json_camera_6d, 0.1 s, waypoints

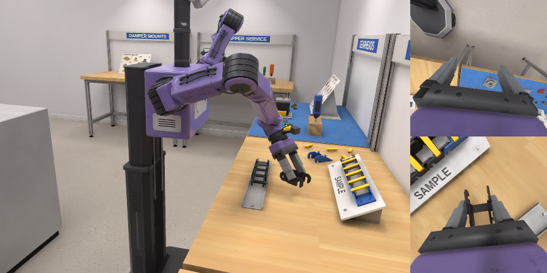R 315 128 1127, 41 90 -18, -71 19 -68, 55. L 72 -342 1864, -2 95 30, 22 -29 93, 94. Base. Camera 537, 2 -95 -30
{"right": {"position": [0.315, 0.128, 1.127], "rotation": [0.571, -0.402, -0.716, -0.713, 0.190, -0.675], "gripper": 0.055}, "left": {"position": [0.072, -0.342, 1.864], "rotation": [-0.974, -0.090, 0.208, 0.225, -0.287, 0.931], "gripper": 0.094}, "base": [0.000, 0.000, 0.000]}

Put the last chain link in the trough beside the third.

{"right": {"position": [0.301, 0.121, 1.131], "rotation": [0.709, -0.453, -0.540, -0.482, 0.248, -0.840], "gripper": 0.045}, "left": {"position": [0.072, -0.342, 1.864], "rotation": [-0.974, -0.089, 0.208, 0.225, -0.288, 0.931], "gripper": 0.094}, "base": [0.000, 0.000, -0.001]}
